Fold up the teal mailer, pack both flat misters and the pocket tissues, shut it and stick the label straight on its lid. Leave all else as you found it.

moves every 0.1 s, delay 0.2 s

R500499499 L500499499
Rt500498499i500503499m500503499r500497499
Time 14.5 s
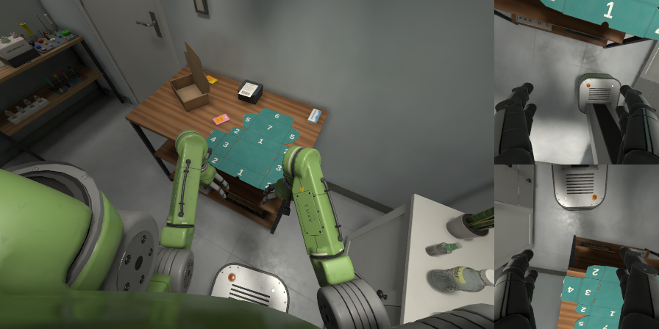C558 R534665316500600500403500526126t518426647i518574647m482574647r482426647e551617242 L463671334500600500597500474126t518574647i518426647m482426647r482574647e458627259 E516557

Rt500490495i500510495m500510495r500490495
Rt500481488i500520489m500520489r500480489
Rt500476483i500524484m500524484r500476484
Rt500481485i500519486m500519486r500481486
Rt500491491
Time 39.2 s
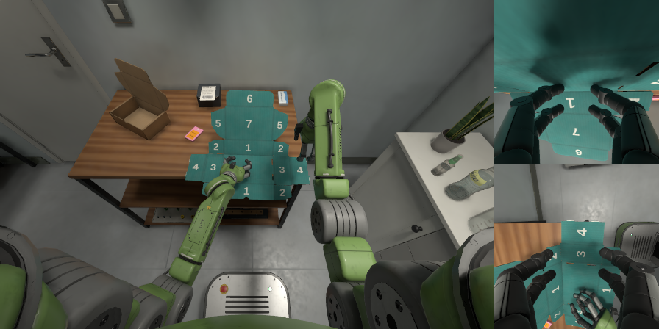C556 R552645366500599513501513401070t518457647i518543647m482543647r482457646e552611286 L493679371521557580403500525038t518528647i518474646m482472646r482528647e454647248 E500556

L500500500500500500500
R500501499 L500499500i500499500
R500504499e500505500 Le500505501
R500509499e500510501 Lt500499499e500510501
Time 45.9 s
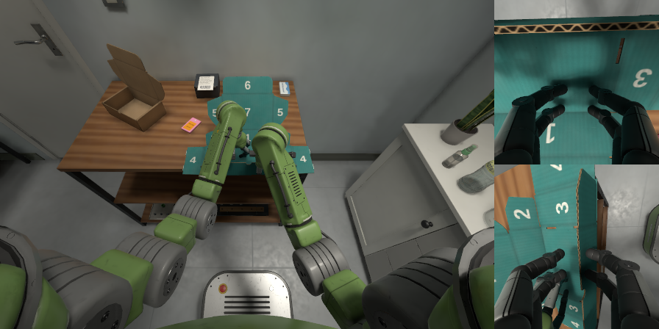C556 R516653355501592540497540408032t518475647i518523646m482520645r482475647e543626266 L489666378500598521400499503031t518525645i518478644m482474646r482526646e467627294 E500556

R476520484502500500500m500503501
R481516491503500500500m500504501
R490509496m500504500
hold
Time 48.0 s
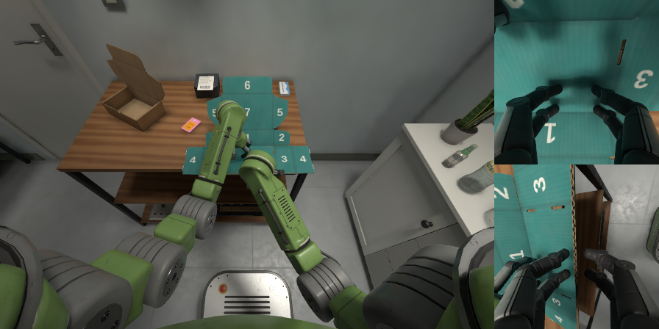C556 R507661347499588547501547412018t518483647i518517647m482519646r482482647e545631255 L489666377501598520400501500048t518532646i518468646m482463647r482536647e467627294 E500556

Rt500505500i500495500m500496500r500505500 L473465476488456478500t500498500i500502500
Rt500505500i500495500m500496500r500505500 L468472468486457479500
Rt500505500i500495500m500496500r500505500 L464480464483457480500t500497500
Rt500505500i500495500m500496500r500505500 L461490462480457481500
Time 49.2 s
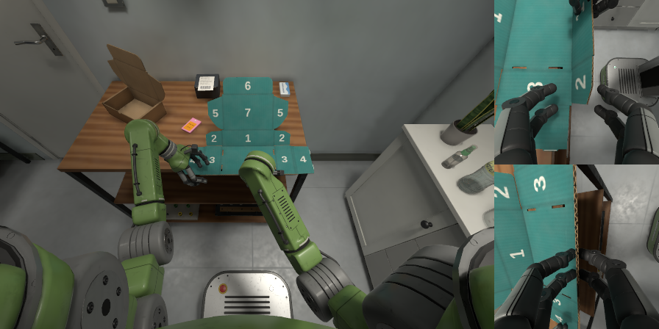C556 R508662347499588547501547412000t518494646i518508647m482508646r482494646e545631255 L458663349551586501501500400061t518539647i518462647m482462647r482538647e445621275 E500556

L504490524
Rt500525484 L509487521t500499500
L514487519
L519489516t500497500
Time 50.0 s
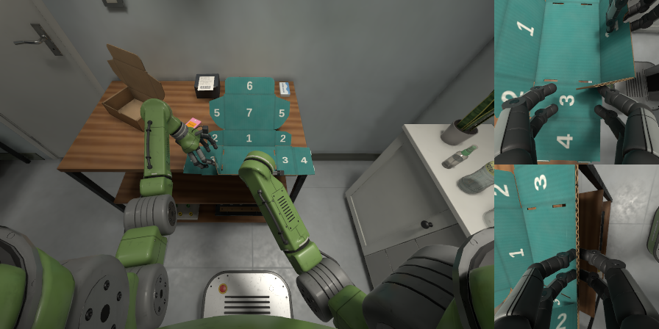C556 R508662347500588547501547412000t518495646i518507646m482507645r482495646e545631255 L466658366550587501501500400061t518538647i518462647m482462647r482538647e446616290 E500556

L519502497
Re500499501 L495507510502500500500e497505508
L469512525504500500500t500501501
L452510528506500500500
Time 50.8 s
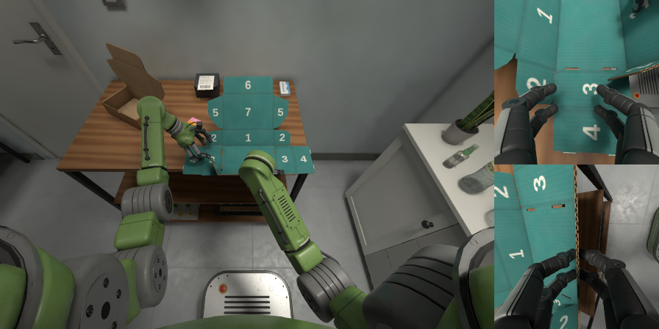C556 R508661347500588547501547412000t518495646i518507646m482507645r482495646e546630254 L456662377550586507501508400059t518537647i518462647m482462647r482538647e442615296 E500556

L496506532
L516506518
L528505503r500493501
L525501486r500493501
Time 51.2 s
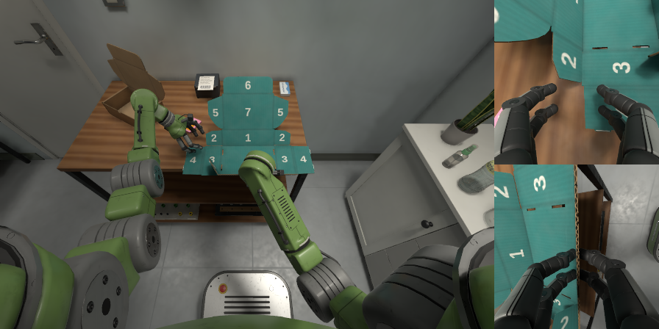C556 R508661347500588547501547412000t518495646i518507646m482507645r482495646e545630255 L449663391550586510502511401060t518538647i518462647m482462647r482544646e436607309 E500556

L516495474r500496501
L510489468
L510484468r500501500
L516485475r500502500e508511479
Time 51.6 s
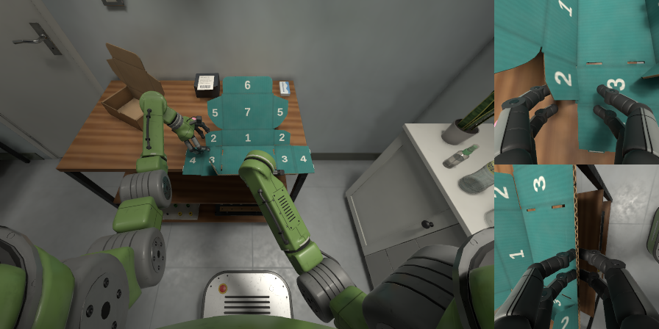C556 R508661347500588547501547412000t518495646i518507646m482507645r482495646e545630254 L457662385549586511502512401061t518538647i518461647m482462647r482536647e441611304 E500556

L522488483i500502500e509507488
L526492492e510503496
L529494499i500502500
L530498504
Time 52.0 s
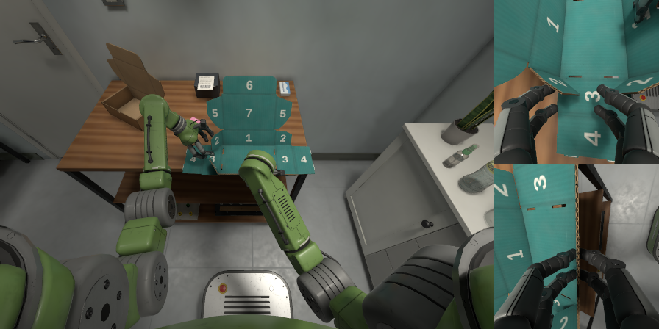C556 R508661347500588547501547412000t518495646i518507646m482507645r482495646e546630255 L464657376549586512502512401061t518538647i518461647m482462647r482537647e444617294 E500556

L524501507
L494501504
L462500498
L445500490500499503500
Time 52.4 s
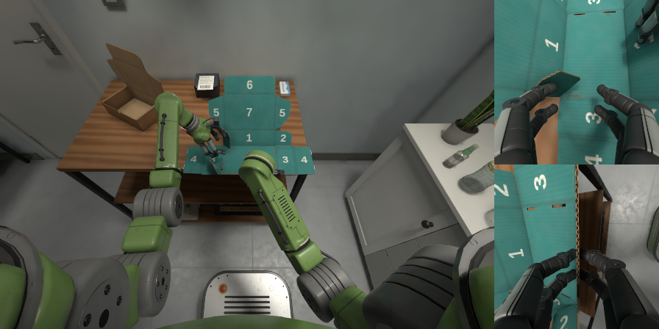C556 R508661347500588547501547412000t518495646i518507646m482507645r482495646e545630255 L474656379550586511502512401059t518538647i518463647m482462647r482537647e448616295 E500556

L445502483500498508500
L451503474500497515500i500499500
L456505466500496521500
L459506461500494525500
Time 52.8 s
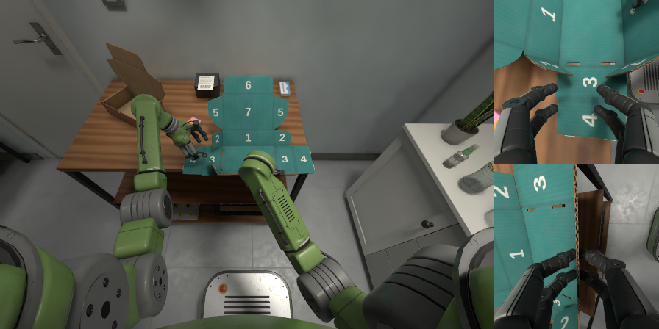C556 R508661347500588547501547412000t518495646i518507646m482507645r482495646e546630255 L452657374543589512503512401059t518538647i518463647m482462647r482537647e443616293 E500556

Re500499501 L463506462500494524500e508520468
Re500503500 L477503475500496516500
L491501490
hold
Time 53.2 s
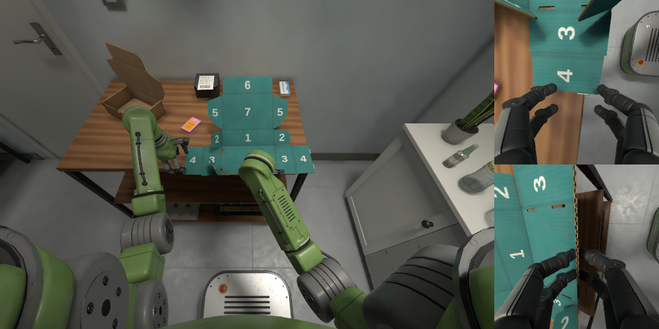C556 R507661347500588547501547412000t518495646i518507646m482507645r482495646e545630255 L435659360513598515506514401060t518538647i518462647m482462647r482537647e444622280 E500556

hold
hold
hold
R501499498 L501498498
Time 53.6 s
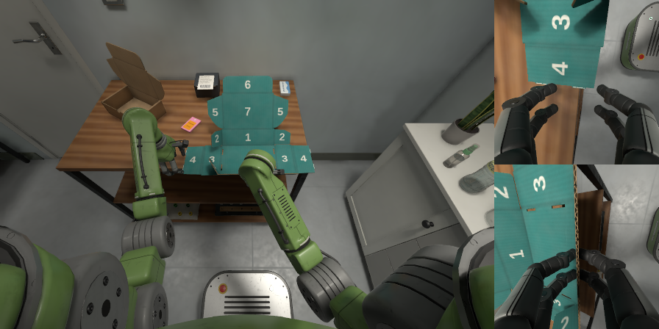C556 R508661347500588547501547412000t518495646i518507646m482507645r482495646e545630255 L434660358510598515507514401060t518538647i518462647m482462647r482537647e445623278 E500556

R501499498 L501499498
L501499498
hold
hold
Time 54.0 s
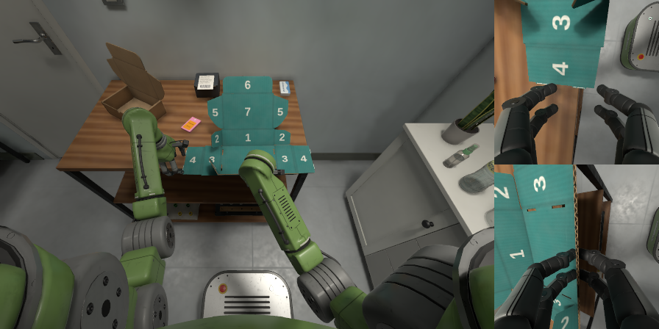C556 R508660347500588547501547412000t518495646i518507646m482507645r482495646e545630255 L434660358510598515507514401060t518538647i518462647m482462647r482537647e445623278 E500556

hold
L503509495505498504500t500505500i500495500m500494500r500506500
L504518492511496508500t500507500i500493500m500493500r500508500
L504521491515495509500
L502517495516496507500r500503500
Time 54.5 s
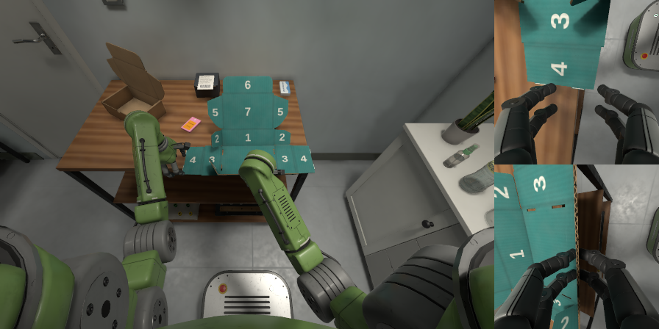C556 R508661347500588547501547412000t518495646i518507646m482507645r482495646e546630254 L435662357506598519508519402065t518541647i518460647m482459647r482540647e446625276 E500556

L500512502513498505500
L499505510509499502500
L500500516506500501500
L500497516504500500500
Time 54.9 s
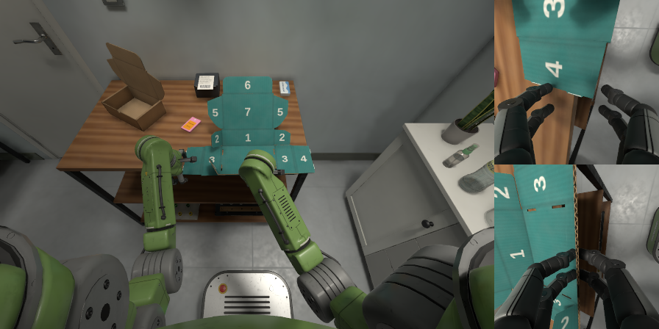C556 R508660347500588547501547412000t518495646i518507646m482507645r482495646e545630255 L435668358496592538510538408073t518545647i518456647m482456647r482545647e450635263 E500556

L500489510502502497500
L498481503502503492500
Rt500524485i500462474m500465475 L499474500502504486500
L500470499502505481500
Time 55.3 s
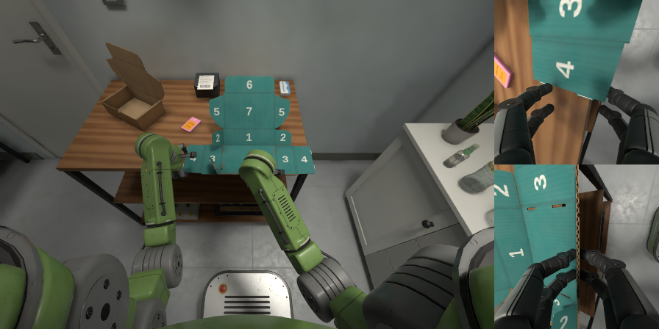C556 R508661347500588547501547412000t518495646i518507646m482507645r482495646e545630255 L435666363499591542509542410074t518546647i518455647m482455647r482545647e449635264 E500556

L502470500501504478500
L505474501499503477500
L509477501497503477500t500498500
L512479501496503478500
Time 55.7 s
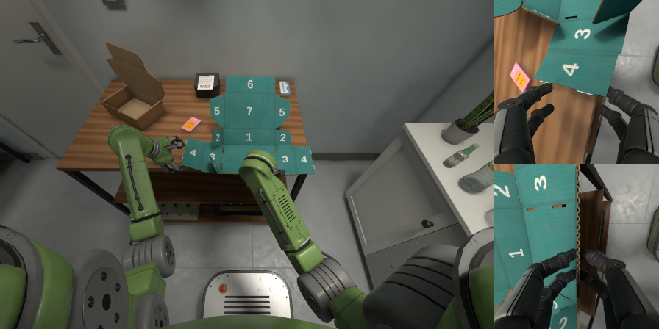C556 R508660347499588547501547412000t518495646i518507646m482507645r482494646e546630255 L436655363525586544516541410075t518546647i518455647m482455647r482545647e445630268 E500556

L515481501493502478500
L517485501492501479500
L512490501494501487500t501498500
hold
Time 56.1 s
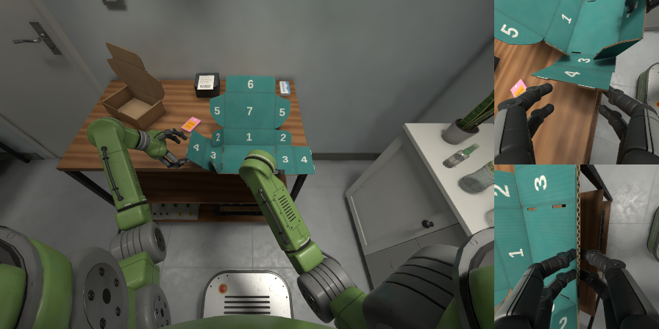C556 R508660347499588547501547412000t518495646i518507646m482507645r482495646e546630255 L442646364553577536524528407074t518545647i518455647m482455647r482545647e440624274 E500556

L501498499500500499500
hold
L502499500499500499500t500502500i500497500m500497500r500503500
L510497509495502493500t500509500i500491500m500491500r500509500
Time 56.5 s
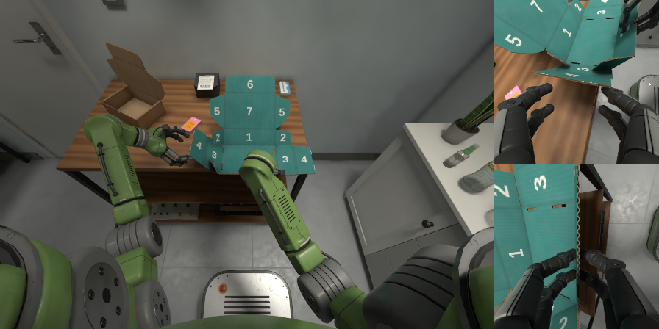C556 R508660347500588547501547412000t518495646i518507646m482507645r482495646e546630255 L444645364559574534525523406073t519545647i518455647m482455647r482545647e438622276 E500556

L518495517490503486500t500516499i500486500m500486500r500514500
L520496522487501483500t500521499i500483500m500483500r500517500
L516499522487498483500t500521498i500484500m500484500r500516500
R501499500498499500500e500499501 L512501522488496484500t500516497e491490528
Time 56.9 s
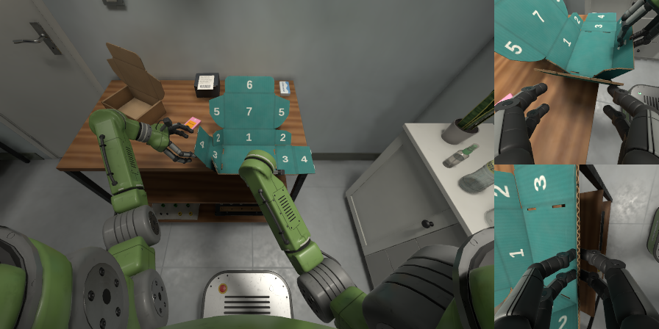C556 R508660347500588547501547412000t518495646i518507646m482507645r482495646e546630255 L449644369569568525525510404097t519558646i518445647m482445647r482555647e436618282 E500556

R501499500495499500500 L510503523488494484500t500510497
R500499501492500500500 L509505524488493484500t500504499
R500497503489500500500 L508506524487492484500t500499501
R501498504486500500500 L508507522486490484500t500495503
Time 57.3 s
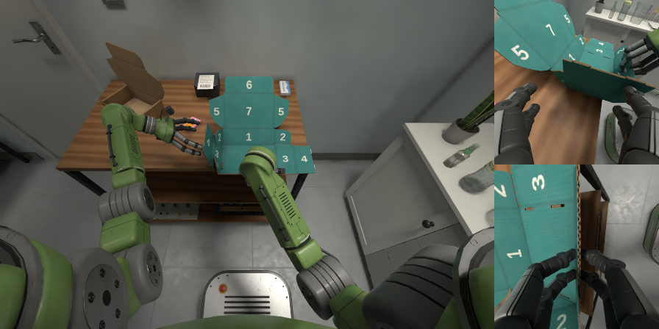C556 R508660347499590543501543410000t518495646i518507646m482507645r482495646e545629256 L454644378583553518529486406126t518578643i518431647m482431647r482569647e432612295 E500556

R501497505483499501500 L508507520485489483500t500494503
R501497506482500501500 L509507518484488483500t501494502
R501497506482500500500 L510504517484487484500t501494502
R501498506482500500500 L512499518485488486500t501495501
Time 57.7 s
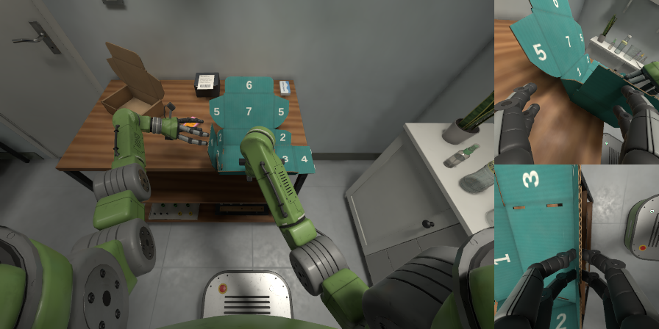C556 R508659348499597523501523403000t518495645i518507646m482507645r482495646e541623266 L457646388592535519534458416126t518574646i518431647m482431647r482569647e428607304 E500556

R501499505482499501500 L515495519487490487500t500496501
R501499505484499501500 L518495515490491488500
R501499504485500501500 L522498508493493490500e511511499
R501499503488500500500 L526502500497497493500t500501500e514515495
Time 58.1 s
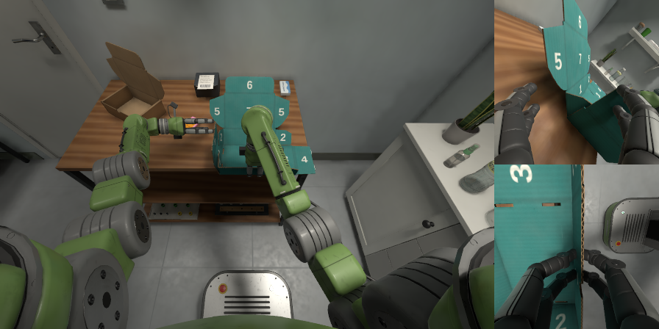C556 R508659350499600498501498400000t518495645i518507647m482507645r482495646e537613279 L462646396594520528534435432121t519568647i518431647m482431647r482569647e428603311 E500556

R501499502490500500500 L529504495501501496500e514511498
R501500501493500501500 L527506490502504498500e512506500
R501499500496500501500t500523486i500461472m500464473 L523505485504507500500e509503501
L518502477507511503500e506504499
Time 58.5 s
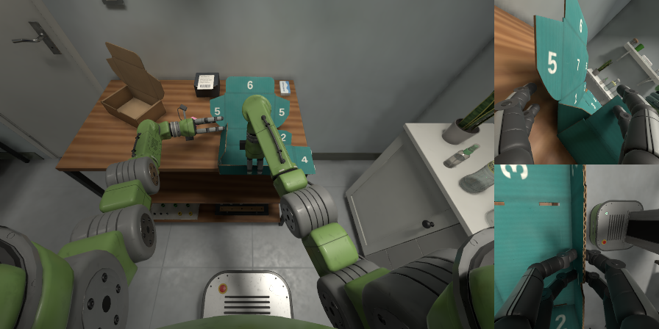C556 R508659351499598481501481402000t518495645i518508647m482508646r482495646e535605290 L472647396595513529529429435122t519569647i518431647m482431647r482569647e433607310 E500556

R500499499e499502504 L514499471511514504500e506508493
L510497465513511504500r500500499
L507496464514507504500
L507499471514503503500i500501500
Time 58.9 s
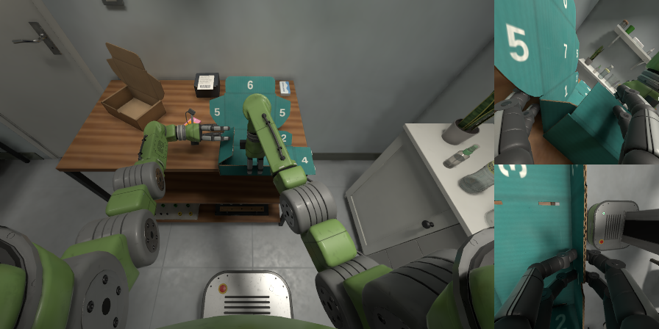C556 R508660351499598479501479402000t519496645i518508647m482508646r482495646e535604291 L479648387598513515521438424123t519569647i518430647m482431647r482569647e436610308 E500556

L508503482513500503500r500501500
L507508490512498503500
L504509495512497503500m500506502
L503509497510497505500m500507502
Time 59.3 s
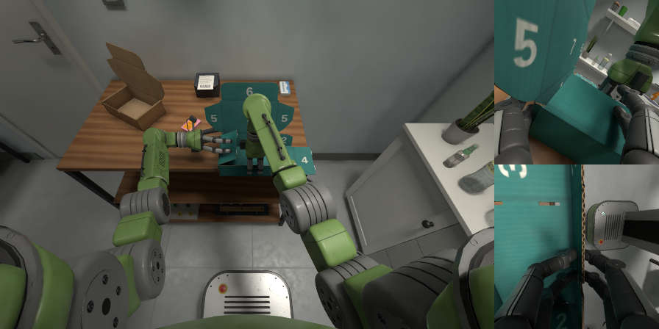C556 R508660351499598479501479402000t519495645i518508647m482508646r482495646e535605292 L481648378597516516522454414122t519569647i518431647m482427645r482569646e439620296 E500556

L501508498506498508500r500501500
L501505498503499507500m500504501
hold
hold
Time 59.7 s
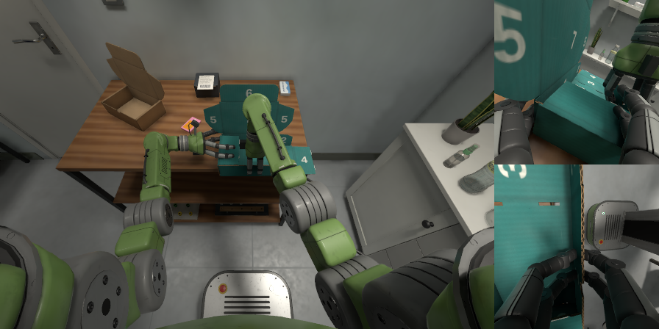C556 R508660351499598479501479402000t519495645i518507647m482508646r482495646e534605292 L482652377595522521527466410122t519569647i518431647m482432647r482569646e441624290 E500556

Rt500522487m500463472r500536475 L500501499
L499502499501497500500t500498499i500503500m500501500r500497500
L494504501502486497500t500492500i500509500m500499500r500491501
L489506502503476495500t500489500i500512500m500499500r500487501
L489503497501477498500t500490500i500512500r500485501
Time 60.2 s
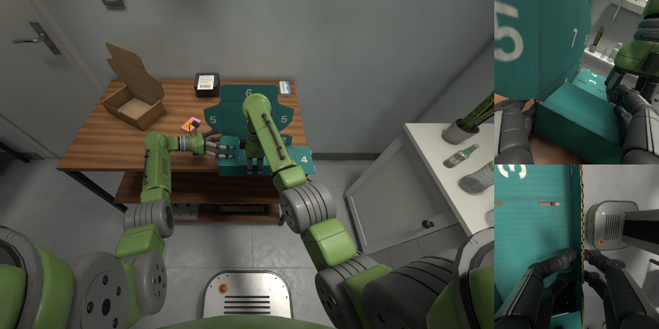C556 R508660351499598479501479402000t519495645i518507647m482508646r482495646e534605292 L482652377594522524530467410118t519568647i518433647m482432647r482570646e441625289 E500556

L494501492499484502500t500493500i500512500r500484502
L499501489498492503500t500495500i500512500r500485501
L501500488499498501500t500496500i500512500r500485501
L502500491499500500500t500496500i500501500r500486501
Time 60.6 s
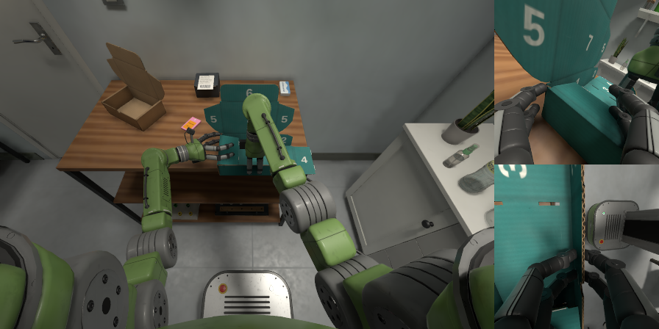C556 R508659352499598479501479402000t519495645i518507647m482508646r482495646e534605292 L478653377585521548553466422092t519556647i518448647m482431647r482560646e445632274 E500556

L503501495499499500500t500495500i500502501r500486501
L502501498499498501500t500495500i500502501r500487500
L501501500498497502500t500495500i500503501r500488500
L501502502497496503500t500496500i500502501r500489500
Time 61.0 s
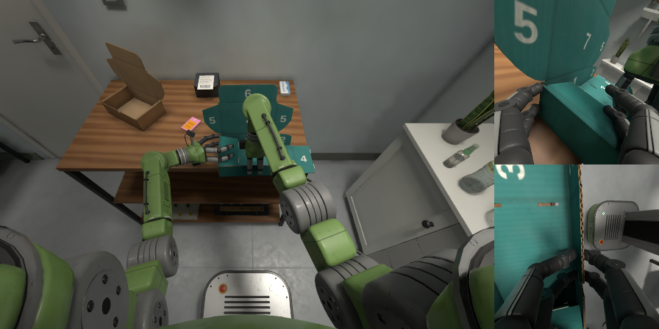C556 R508660352499598479501479402000t518495645i518507647m482508646r482496646e534605292 L479652374584523549554465424093t519550647i518441646m482431647r482551647e446633269 E500556

Ri500461472m500462471r500535476 L501502502497495503500t500497500r500495500
L501501503497494503500t500498500r500495501
L501501503496494503500t500498500i500501500r500499500
L501500503497495503500t500498500r500499500
